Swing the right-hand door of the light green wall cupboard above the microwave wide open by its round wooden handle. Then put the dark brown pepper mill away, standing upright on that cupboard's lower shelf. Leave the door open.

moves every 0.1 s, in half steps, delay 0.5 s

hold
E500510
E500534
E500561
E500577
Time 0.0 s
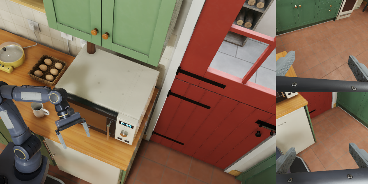C556 R422783236561564547561499421110e329760260 L463783363543557430418491443110e363769415

E500572
E500547
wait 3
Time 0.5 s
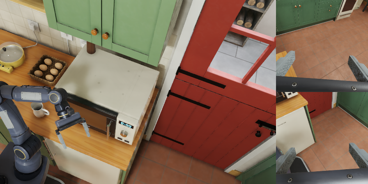C556 R422783236561564547561499421110e329761260 L463783363543557430418491443110e363769415

hold
hold
hold
R500498500 L500498500
R500492500e500492500 L500492500e500492500
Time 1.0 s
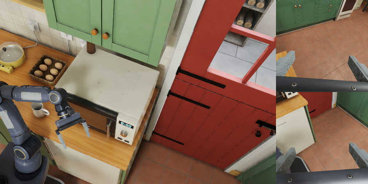C556 R422783236561564547561499421110e329760260 L463783363543557430418491443110e363769415

R499480501e500480500 L500480500e500480500
R499466501e500466500 L499468501e500466500
R500456500e500460500 L499458501e500460500
R500448500e501458499 L499448501e501456499
R500450500e501458499 L499450499e501458499
R500454500e500458500 L500454500e500456500
R499460501e500458500 L500458500e500458500
R499460501e499458501 L500458500e500458500
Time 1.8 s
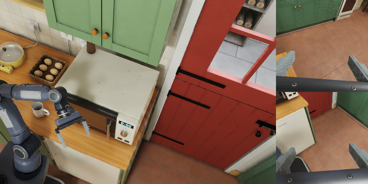C556 R422779236561564547561499421110e329757260 L463779363542557430418491443110e363765415

R500456500e500458500 L500456500e500458500
R499456499e500458500 L500456500e500458500
R499458499e500458500 L499458501e500458500
R500458500e500458500 L499458501e500458500
R499460501e500458500 L500460500e500460500
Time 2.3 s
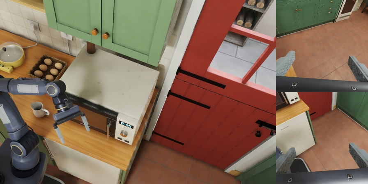C556 R422766236561564547561499421110e329745259 L463766363542557430418491443110e364753415

R499460501e499460501 L500460500e500460500
R500460500e500460500 L500460500e500460500
R500466500e500460500 L499466501e499462501
R500476500e499464501 L499476501e497466503
hold
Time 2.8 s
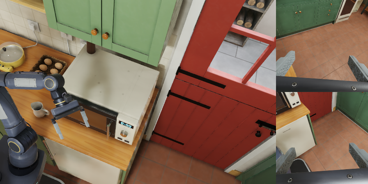C556 R422755236561564547561499421110e329734259 L463754363542557430418491443110e364742415

hold
hold
hold
hold
hold
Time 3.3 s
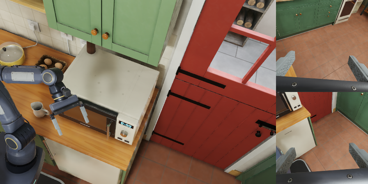C556 R422746236561564547561499421110e329723260 L463745363543557430418491443110e363731415

L503496500500500497500
L508490497500500492500
L516480496497500483500
L524470496497500475500e499500499
L531460497496500467500e497498497
L540448500496498459500e499500501
